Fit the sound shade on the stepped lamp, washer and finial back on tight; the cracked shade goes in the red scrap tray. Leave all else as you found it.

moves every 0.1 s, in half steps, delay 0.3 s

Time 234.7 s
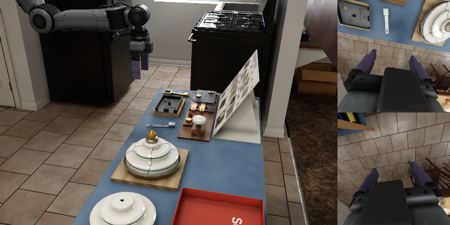C527 R380622335500600500478500402094e335568413 L478611542500600500478500403094e389563558

hold
B501500503
B503499512
B506499524
B510499536
B513498546
B515498555
B516498563
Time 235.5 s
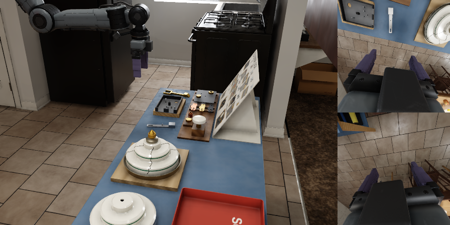C527 R391622338500600500483500401094e339568413 L477612549500600500483500401094e388563560

B518497569
B520497573
B520497575
B520498575
B520498574
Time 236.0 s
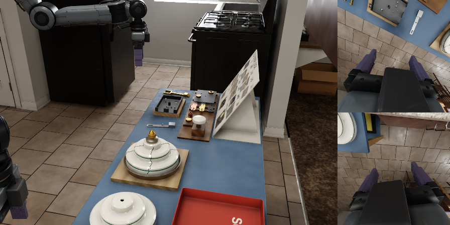C527 R437622357500600500506500400094e368568418 L472611583500600500506500400094e383563572

B519498570
B517498565
B515498558
B513498549
B510498539
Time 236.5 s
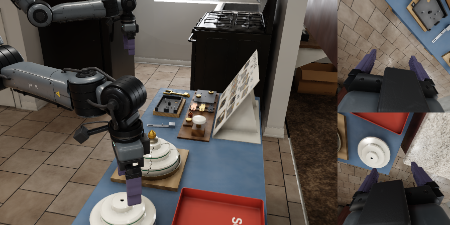C527 R486622393500600500534500406094e403568432 L456611620500600500534500406094e374563584

B507499528
B504499517
hold
hold
hold
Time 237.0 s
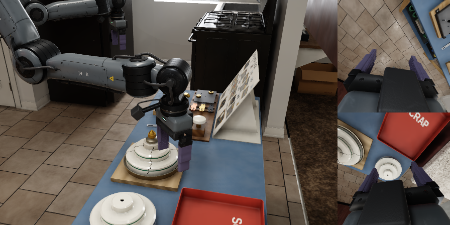C527 R508622418500600500548500412094e421568446 L443611638500600500548500412094e366563591

hold
hold
hold
R495504518500506500500
R489508542500512500493
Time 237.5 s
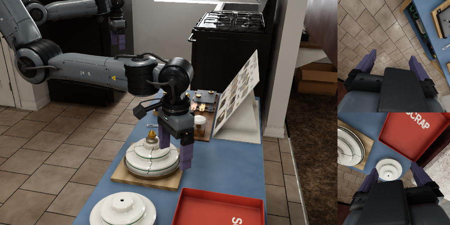C527 R508622419500600500549500413094e422568447 L442611638500600500549500413094e365563591

R482514567500516500500
R477516582500522500488
R475518595500526500500
R475518601500526500488
R473518602500528500500
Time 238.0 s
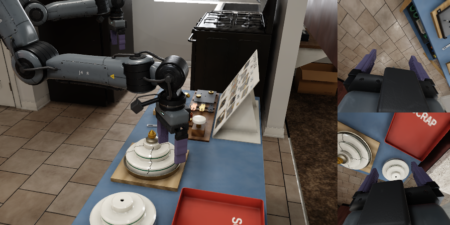C527 R505624430500600500539500408094e418570450 L442611638500600500549500413094e365563591

R475520601501528501497
R475520601501526501500
R475520601500526500495
R475520595500526500500
R479520581500522500496
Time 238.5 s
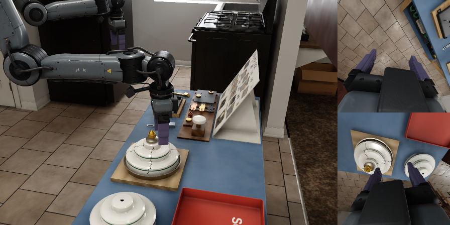C527 R498629458500600500514500401075e409574457 L442611638500600500549500413094e365563591

R487518557501516499500
R489514536503510500500
R495508518
R500504506500502500500
hold
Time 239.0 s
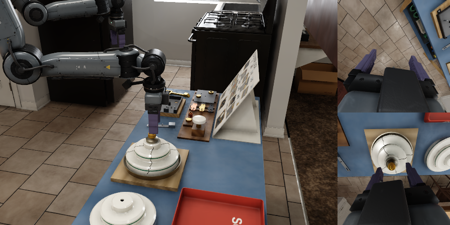C527 R493634479500600500494500400066e405575462 L442611638500600500549500413094e365563591

R500500500
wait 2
R497512500500498500492
R494524500500498500480
R494532500500500500500
R494534500500500500474
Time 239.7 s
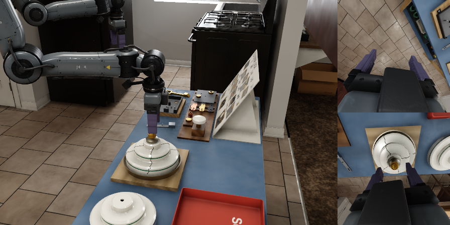C527 R492635481500600500492500400066e404575463 L442611638500600500549500413094e365563591

R494530500
R494524500
hold
R500504500
R500500500500500500460
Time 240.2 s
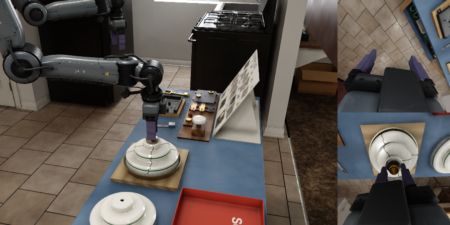C527 R491644481500600500493500400040e404575465 L442611638500600500549500413094e365563591

hold
hold
hold
hold
hold
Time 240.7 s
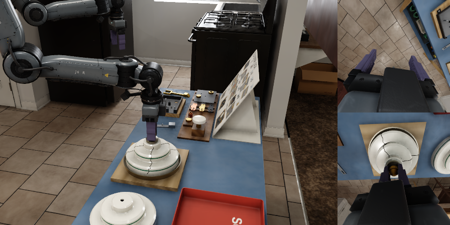C527 R491645481500600500493500400024e403575465 L442611638500600500549500413094e365563591

R500500500500484500500
R500500500500460500500
R500500500500428500500
R500500500500402500500
R500500500500390500500
R500500500500388500500
R501500501500388500500
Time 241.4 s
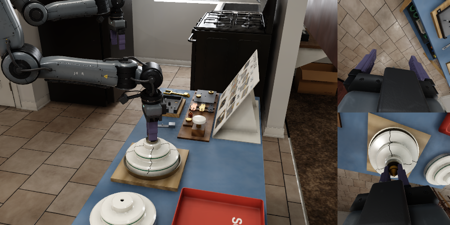C527 R491645481500600500533500405023e403575464 L442611638500600500549500413094e365563591

R501500501500388500500
R501500501500388500500
R501500501500390500500
R501500501500390500500
R501500501500388500500
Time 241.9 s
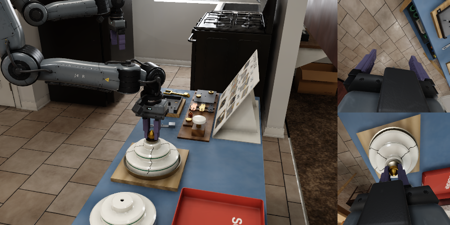C527 R491645480500600500599500484023e405575459 L442611638500600500549500413094e365563591

R501500501500390500500
R501500501500390500500e530488476
R501500501500388500500
R501500501500388500500
R501500501500390500500
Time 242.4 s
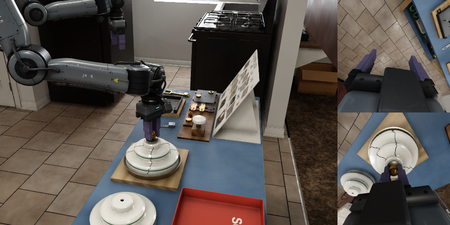C527 R491645481500600500562500579023e412573454 L442611638500600500549500413094e365563591

R501500501500390500500e537478464
R501500501500390500500
R501500501500390500500
R500500500500390500500e533474471
R500500500500388500500
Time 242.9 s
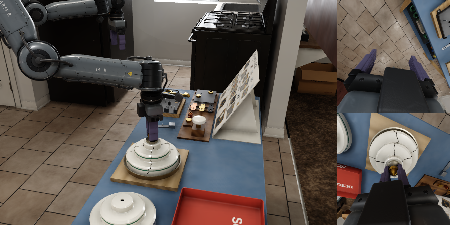C527 R491645481500600500460500592023e423567445 L442611638500600500549500413094e365563591

R501498501500388500500
R501498501500394500500e540462472
R501500501500422500500e540462475
R501500501500450500500e531468483
R501500501500462500500e528468486
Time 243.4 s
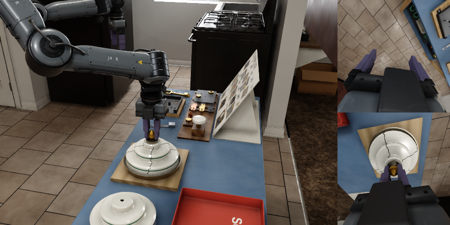C527 R491645481500600500400500509023e432560436 L442611638500600500549500413094e365563591

R500498503500464500500e539456487
R501498504500464500500e550442487
R500500503500466500512e553438493
R500500500500478500500
hold
